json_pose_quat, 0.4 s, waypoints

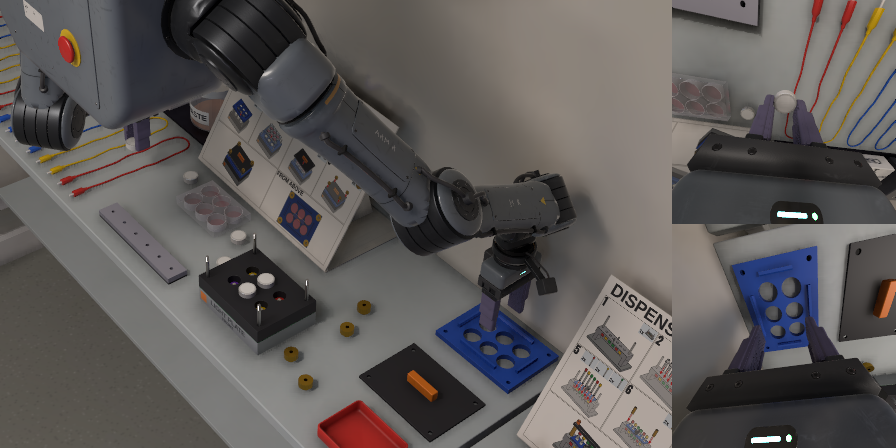R 490 -329 84, 0 0 -100, -100 -2 0, 58. L 252 427 98, 0 1 -100, 1 100 1, 29. Base. Camera -608 -1149 1381, 51 58 -64, 77 -63 4
{"right": {"position": [0.490, -0.329, 0.084], "rotation": [0.001, -0.713, 0.701, -0.002], "gripper": 0.058}, "left": {"position": [0.252, 0.427, 0.098], "rotation": [0.001, 0.003, 1.000, 0.006], "gripper": 0.029}, "base": [0.000, 0.000, 0.000]}

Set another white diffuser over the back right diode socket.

{"left": {"position": [0.250, 0.339, 0.143], "rotation": [0.000, 0.072, 0.997, 0.002], "gripper": 0.000}}
